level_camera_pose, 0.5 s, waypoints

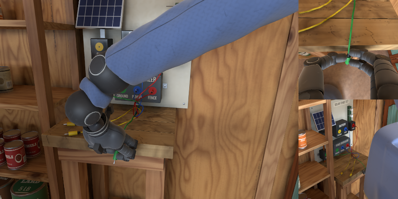R -93 348 569, 15 77 62, 97 -1 -23, 4, tips 0 -15 158, 15 11 160, -15 13 160. Camera 1093, 1 29 96, 100 -2 0
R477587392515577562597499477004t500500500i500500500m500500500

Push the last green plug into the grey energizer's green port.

R474564397535587535569501428000t500516489i500487492m500484491
